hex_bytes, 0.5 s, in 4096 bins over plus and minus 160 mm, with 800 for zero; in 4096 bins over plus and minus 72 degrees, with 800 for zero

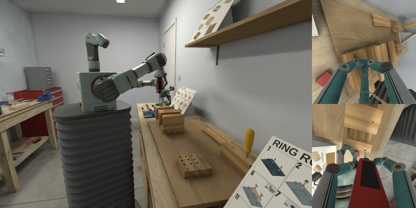R 32 154 1241, 0 100 2, -100 0 8, 39, tips 0 -22 145, 30 17 146, -23 13 146. L 114 286 1264, 39 69 -61, 38 -72 -58, 0, tips 0 9 146, 5 -4 146, -8 -2 146. Base. Camera 462, 0 22 97, 100 1 0

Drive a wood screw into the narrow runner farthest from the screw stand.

7D3816863800800800D448007F280D8008007F38038047F3800800800800800800FFF800800800800800800800800800800800800
